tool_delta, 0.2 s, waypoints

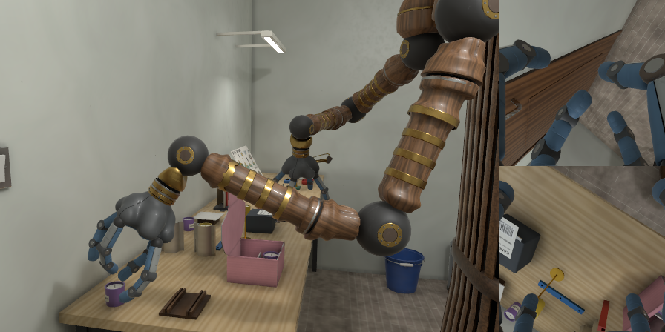R 187 325 1410, 4 95 32, -49 29 -82, 194, tips 0 -106 179, 109 0 179, 0 108 179, -108 0 179. L -279 325 750, -55 82 -11, 45 41 79, 18, tips 0 40 179, 61 0 179, 0 2 164, -65 0 182. Base. Camera 514, 0 14 99, 100 0 0

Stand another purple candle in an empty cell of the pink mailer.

R493447506506495508501t500497499i501500500m500501501r499500500 L531530515499501527496t500500499i505500500m500504497r496500500 B500500500
